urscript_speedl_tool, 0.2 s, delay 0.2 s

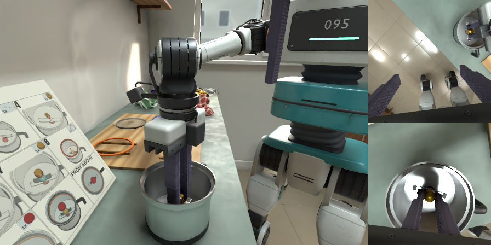R -7 270 332, 1 100 0, 51 0 86, 24. L 185 33 265, 0 100 0, -75 0 66, 128. Base. Camera 334, 0 33 94, 100 -1 0

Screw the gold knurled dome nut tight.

speedl(in_tool([0.000, 0.000, 0.000, 0.01, 0.01, 0.68]), a=5) # right
rq_move(178) # right
speedl(in_tool([0.000, 0.000, 0.000, 0.00, 0.00, 0.00]), a=5) # left
rq_move(0) # left
set_base([0.000, 0.000, 0.00])
